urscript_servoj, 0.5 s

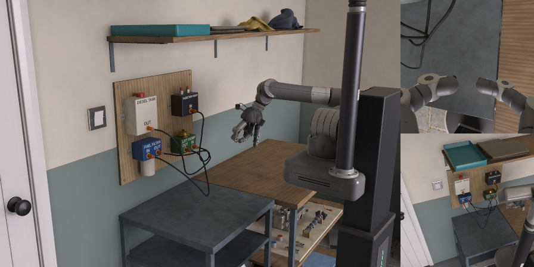R joints 90 88 98 120 125 -80 -40, 554 -128 1059, 36 34 -87, 10 -94 -32, 23, tips 0 -24 158, 30 123 158, 0 22 160, -30 125 157. Torso joints 849. Camera -529 1396 1600, 63 -73 -26, -76 -65 -1
servoj([1.5718, 1.5360, 1.7149, 2.0990, 2.1833, -1.3882, -0.6985])
rq_move(217)
set_thumb([0.000, -0.024, 0.158])
set_index([0.030, 0.123, 0.158])
set_middle([0.000, 0.022, 0.160])
set_ring([-0.030, 0.125, 0.157])
set_torso([0.849])

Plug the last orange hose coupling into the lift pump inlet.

halt
